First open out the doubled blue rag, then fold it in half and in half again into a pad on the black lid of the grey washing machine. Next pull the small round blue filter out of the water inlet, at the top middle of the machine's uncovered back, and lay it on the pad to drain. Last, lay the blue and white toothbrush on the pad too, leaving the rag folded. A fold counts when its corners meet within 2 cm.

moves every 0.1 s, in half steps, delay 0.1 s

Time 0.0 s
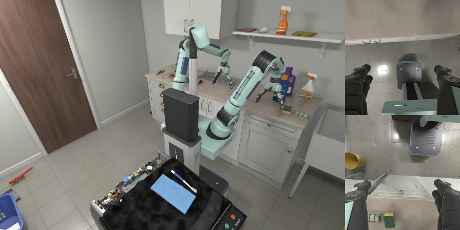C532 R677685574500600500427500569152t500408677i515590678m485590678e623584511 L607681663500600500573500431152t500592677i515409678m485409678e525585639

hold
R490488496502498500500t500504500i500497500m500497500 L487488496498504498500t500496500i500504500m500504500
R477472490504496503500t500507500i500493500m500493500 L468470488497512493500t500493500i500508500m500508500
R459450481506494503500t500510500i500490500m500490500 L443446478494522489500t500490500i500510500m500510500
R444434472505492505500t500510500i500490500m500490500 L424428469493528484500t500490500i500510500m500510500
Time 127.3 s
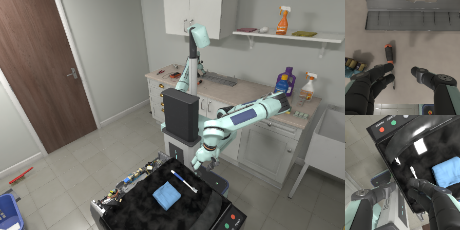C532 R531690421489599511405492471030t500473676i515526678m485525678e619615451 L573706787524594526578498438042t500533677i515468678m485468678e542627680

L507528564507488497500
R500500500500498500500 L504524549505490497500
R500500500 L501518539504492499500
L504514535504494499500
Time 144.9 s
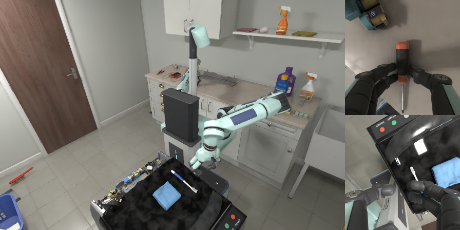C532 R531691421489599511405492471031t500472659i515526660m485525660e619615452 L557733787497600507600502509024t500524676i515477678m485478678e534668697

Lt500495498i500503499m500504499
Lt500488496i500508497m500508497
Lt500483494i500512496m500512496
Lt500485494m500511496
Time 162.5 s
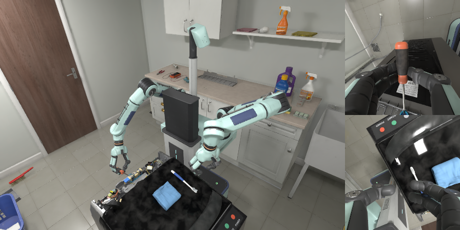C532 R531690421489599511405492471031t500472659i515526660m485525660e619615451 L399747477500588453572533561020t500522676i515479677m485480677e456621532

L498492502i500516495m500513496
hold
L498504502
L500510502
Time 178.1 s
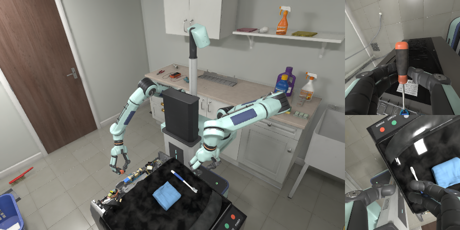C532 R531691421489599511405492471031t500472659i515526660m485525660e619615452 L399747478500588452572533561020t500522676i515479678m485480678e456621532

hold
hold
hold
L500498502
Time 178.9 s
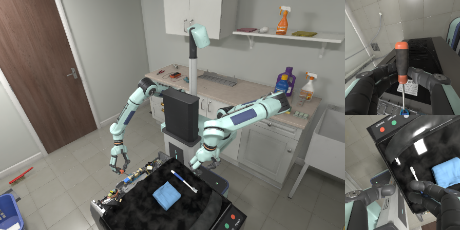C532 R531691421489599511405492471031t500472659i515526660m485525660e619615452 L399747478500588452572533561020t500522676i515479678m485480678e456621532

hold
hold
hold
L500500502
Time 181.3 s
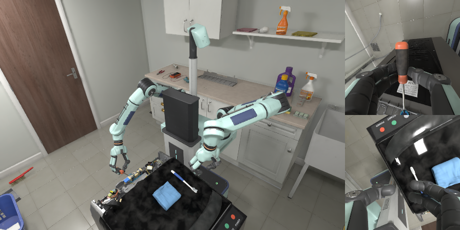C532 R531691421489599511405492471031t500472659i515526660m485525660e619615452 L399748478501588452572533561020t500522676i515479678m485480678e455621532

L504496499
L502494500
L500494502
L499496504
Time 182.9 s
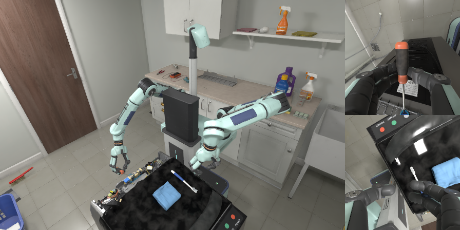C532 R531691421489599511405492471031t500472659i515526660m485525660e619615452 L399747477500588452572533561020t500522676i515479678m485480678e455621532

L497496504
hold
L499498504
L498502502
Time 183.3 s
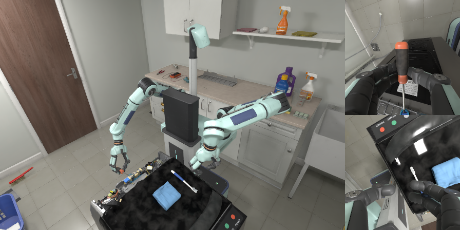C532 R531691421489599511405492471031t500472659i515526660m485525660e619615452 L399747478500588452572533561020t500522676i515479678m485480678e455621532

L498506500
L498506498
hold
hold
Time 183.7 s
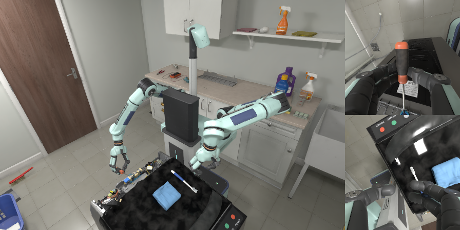C532 R531691421489599511405492471031t500472659i515526660m485525660e619615452 L398748478500588452572533561020t500522676i515479678m485480678e455621532

hold
L502500498
L507498495
L507496497
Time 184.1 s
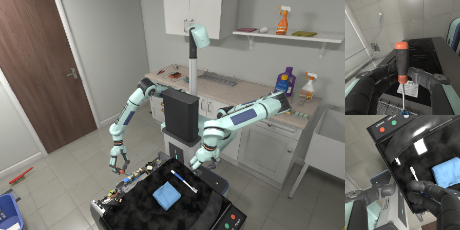C532 R531691421489599511405492471031t500472659i515526660m485525660e619615452 L399748478500588452572533561020t500522676i515479678m485480678e455621532

L502494500
L499494504
L499496504
L497496504
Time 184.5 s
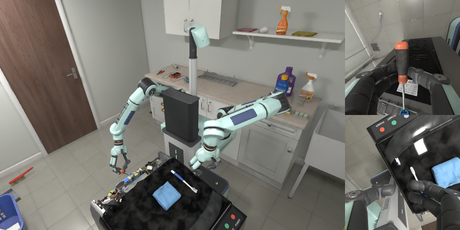C532 R531691421489599511405492471031t500472659i515526660m485525660e619615452 L399747478500588452572533561020t500522676i515479678m485480678e456621532

hold
L498498502
hold
hold
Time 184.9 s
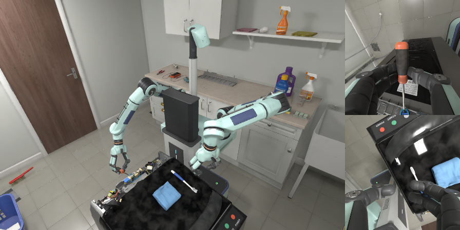C532 R531691421489599511405492471031t500472659i515526660m485525660e619615452 L399746478500588452572533561020t500522676i515479678m485480678e455620532

hold
L500504500
L500508498
L503506494
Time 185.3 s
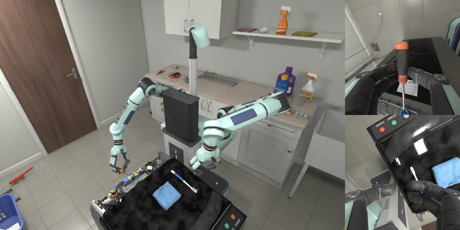C532 R531690421489599511405492471031t500472659i515526660m485525660e619615452 L399747478500588452572533561020t500522676i515479678m485480678e455621532

L507502495
L505496497
L502494500
L498492502
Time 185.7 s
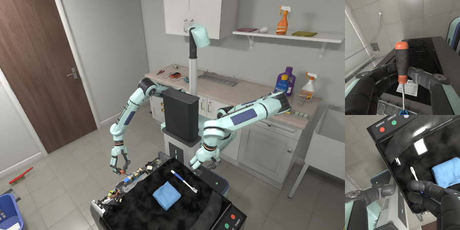C532 R531691421489599511405492471031t500472659i515526660m485525660e619615452 L400747477500588452572533561020t500522676i515479678m485480678e456621532

L497494504
L498500502
L500508502
L500508500
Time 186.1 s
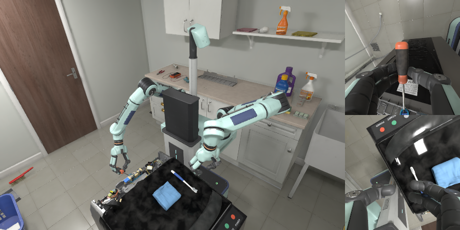C532 R531690421489599511405492471031t500472659i515526660m485525660e619615452 L399747478500588452572533561020t500522676i515479678m485480678e456621532

L502502498
L502496498
L502492500
L498492502
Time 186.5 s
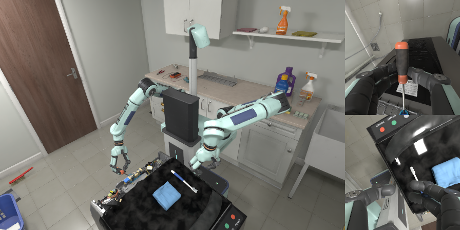C532 R531691421489599511405492471031t500472659i515526660m485525660e619615452 L399747477500588452572533561020t500522676i515479678m485480678e455621532

L497494504
L497502504
L498508502
hold
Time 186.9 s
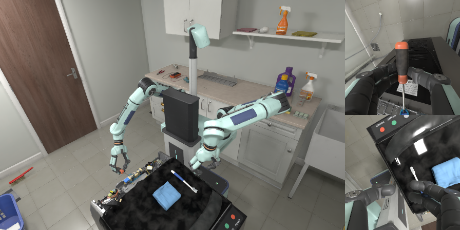C532 R531690421489599511405492471031t500472659i515526660m485525660e619615452 L399747478500588452572533561020t500522676i515479678m485480678e456621532

L500502500
hold
hold
hold
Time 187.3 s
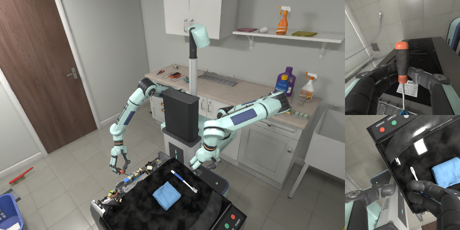C532 R531690421489599511405492471031t500472659i515526660m485525660e619615452 L399748478500588452572533561020t500522676i515479678m485480678e455621532

hold
L502498498
L502496498
L500494500
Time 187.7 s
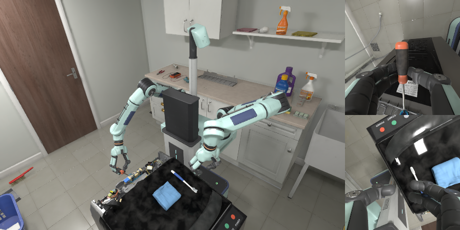C532 R531691421489599511405492471031t500472659i515526660m485525660e619615452 L399748478500588452572533561020t500522676i515479678m485480678e455621532

L497492504
L497494504
L500502502
L500508500
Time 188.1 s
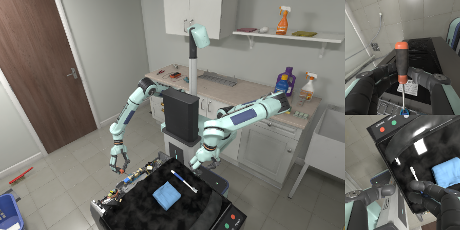C532 R531690421489599511405492471031t500472659i515526660m485525660e619615452 L399747478500588452572533561020t500522676i515479678m485480678e455620532

hold
hold
hold
L502500498
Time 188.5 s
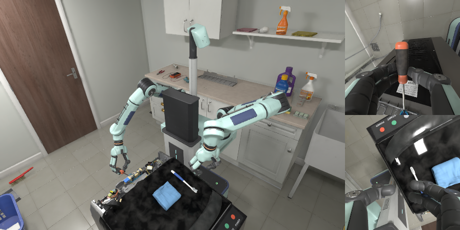C532 R531690421489599511405492471031t500472659i515526660m485525660e619615452 L399748478500588452572533561020t500522676i515479678m485480678e455621532

L505500497
L504496499
L500492500
L498492502
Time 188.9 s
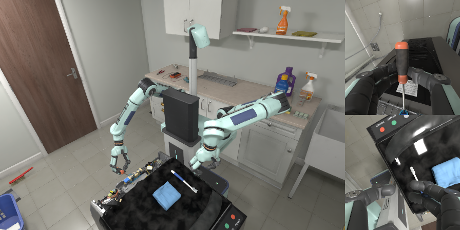C532 R531691421489599511405492471031t500472659i515526660m485525660e619615452 L399747478500588452572533561020t500522676i515479678m485480678e455621532

L498496502
L498502502
L498508502
L500506500
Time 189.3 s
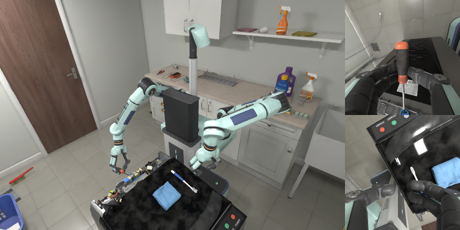C532 R531691421489599511405492471031t500472659i515526660m485525660e619615452 L399747478500588452572533561020t500522676i515479678m485480678e455621532

hold
hold
hold
hold
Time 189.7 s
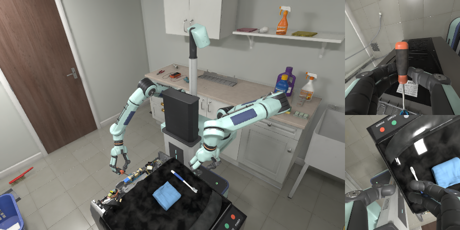C532 R531691421489599511405492471031t500472659i515526660m485525660e619615452 L399748478500588452572533561020t500522676i515479678m485480678e455621532

hold
hold
hold
L502498498
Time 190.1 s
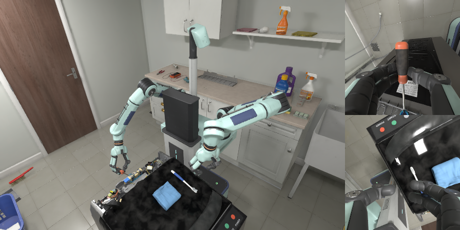C532 R531691421489599511405492471031t500472659i515526660m485525660e619615452 L399748478500588452572533561020t500522676i515479678m485480678e455621532

hold
L502496500
hold
hold
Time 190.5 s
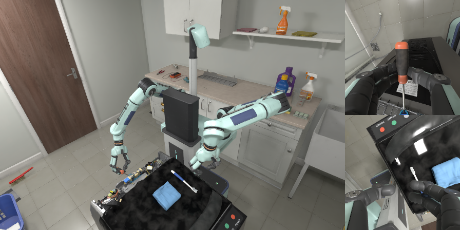C532 R531691421489599511405492471031t500472659i515526660m485525660e619615452 L399747478500588452572533561020t500522676i515479678m485480678e455621532

L500498500
hold
hold
hold
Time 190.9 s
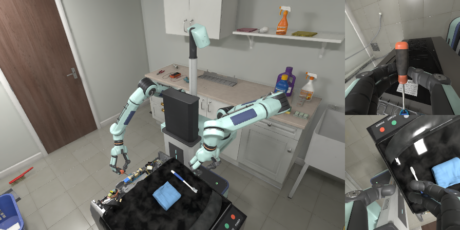C532 R531691421489599511405492471031t500472659i515526660m485525660e619615452 L399747478500588452572533561020t500522676i515479678m485480678e456621532

hold
L500498500
hold
hold
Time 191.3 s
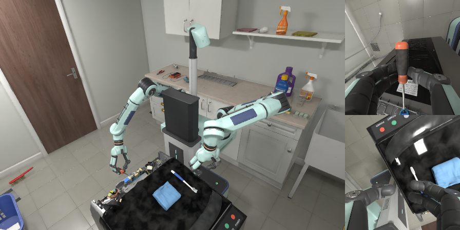C532 R531691421489599511405492471031t500472659i515526660m485525660e619615452 L399747478500588452572533561020t500522676i515479678m485480678e456621532

L500498502
hold
hold
hold
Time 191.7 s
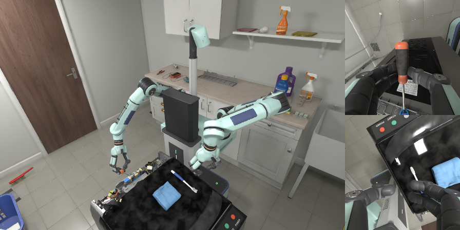C532 R531691421489599511405492471031t500472659i515526660m485525660e619615452 L399747478500588452572533561020t500522676i515479678m485480678e456621532

hold
hold
L500498500
L500496500
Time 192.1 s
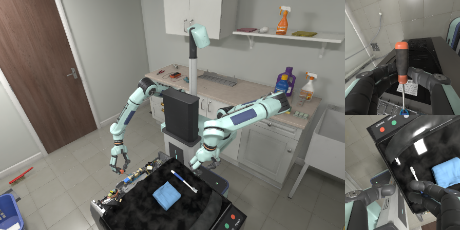C532 R531691421489599511405492471031t500472659i515526660m485525660e619615452 L399747478500588452572533561020t500522676i515479678m485480678e456621532

hold
hold
hold
hold
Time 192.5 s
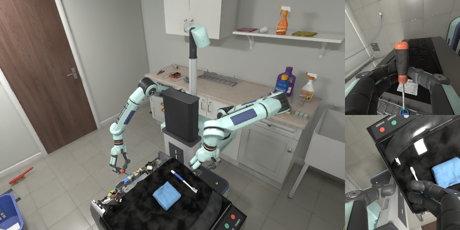C532 R531691421489599511405492471031t500472659i515526660m485525660e619615452 L399746478500588452572533561020t500522676i515479678m485480678e456620532

hold
L500498502
hold
hold
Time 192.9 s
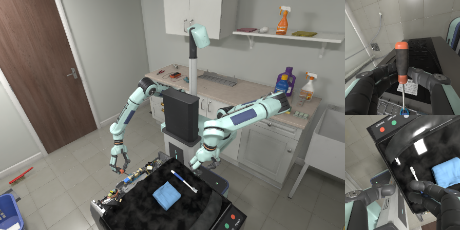C532 R531691421489599511405492471031t500472659i515526660m485525660e619615452 L399746478500588452572533561020t500522676i515479678m485480678e456620532

hold
hold
hold
hold
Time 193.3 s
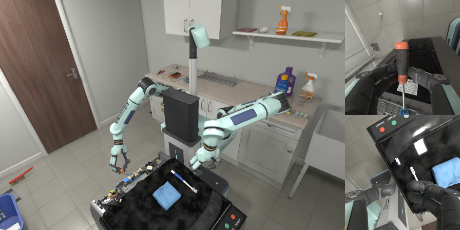C532 R531691421489599511405492471031t500472659i515526660m485525660e619615452 L399746478500588452572533561020t500522676i515479678m485480678e456620532

L498504502
L498510502
hold
hold
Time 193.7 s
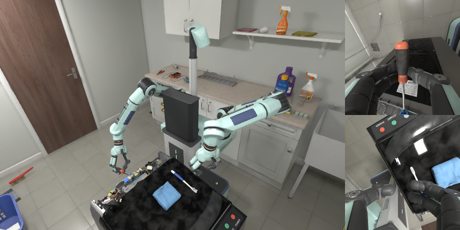C532 R531691421489599511405492471031t500472659i515526660m485525660e619615452 L399748478501588452572533561020t500522676i515479678m485480678e455621532

hold
hold
hold
hold
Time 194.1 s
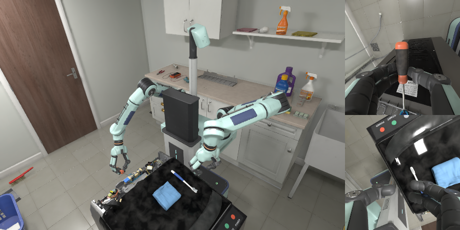C532 R531691421489599511405492471031t500472659i515526660m485525660e619615452 L399748478500588452572533561020t500522676i515479678m485480678e455621532

hold
L500498500
L500496500
L500494500
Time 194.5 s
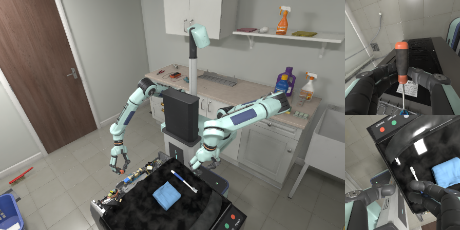C532 R531691421489599511405492471031t500472659i515526660m485525660e619615452 L399747478500588452572533561020t500522676i515479678m485480678e455621532

L502494500
L502496500
L500496500
hold
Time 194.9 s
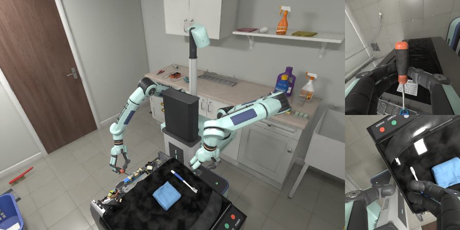C532 R531691421489599511405492471031t500472659i515526660m485525660e619615452 L399747478500588452572533561020t500522676i515479678m485480678e456620532

hold
hold
hold
hold
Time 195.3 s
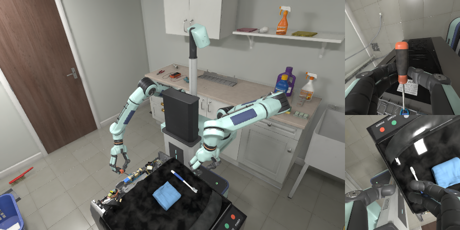C532 R531691421489599511405492471031t500472659i515526660m485525660e619615452 L399746478500588452572533561020t500522676i515479678m485480678e456620532

L500502502
L498504502
L498506502
L498504502
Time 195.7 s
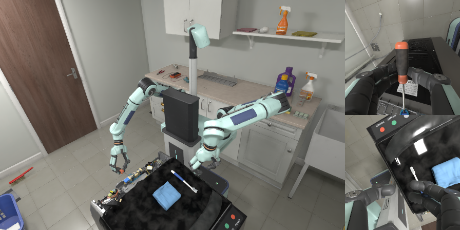C532 R531691421489599511405492471031t500472659i515526660m485525660e619615452 L399747478500588452572533561020t500522676i515479678m485480678e455621532

L500502502
hold
hold
hold
